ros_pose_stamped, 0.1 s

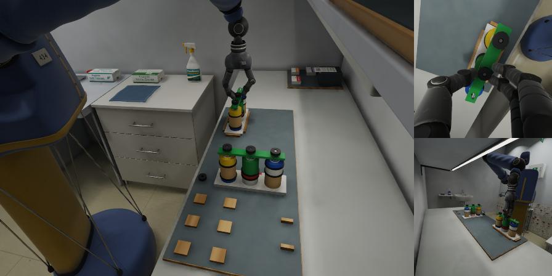R 818 55 163, -1 -1 -100, -100 8 1, 25, tips 0 -23 177, 15 27 178, -15 23 179. Camera 561 -896 600, 9 82 -56, 98 -16 -8
pose: {position: {x: 0.8183, y: 0.0552, z: 0.1630}, orientation: {x: 0.678, y: -0.735, z: 0.000, w: 0.004}}
gripper: {position: 0.0251}
thumb: {thumb_x: 0.0000, thumb_y: -0.0225, thumb_z: 0.1766}
index: {index_x: 0.0152, index_y: 0.0275, index_z: 0.1780}
middle: {middle_x: -0.0152, middle_y: 0.0227, middle_z: 0.1788}

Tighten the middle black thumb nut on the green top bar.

pose: {position: {x: 0.8184, y: 0.0549, z: 0.1627}, orientation: {x: 0.670, y: -0.742, z: -0.001, w: 0.004}}
gripper: {position: 0.0084}
thumb: {thumb_x: 0.0000, thumb_y: -0.0145, thumb_z: 0.1732}
index: {index_x: 0.0152, index_y: 0.0204, index_z: 0.1760}
middle: {middle_x: -0.0152, middle_y: 0.0146, middle_z: 0.1753}
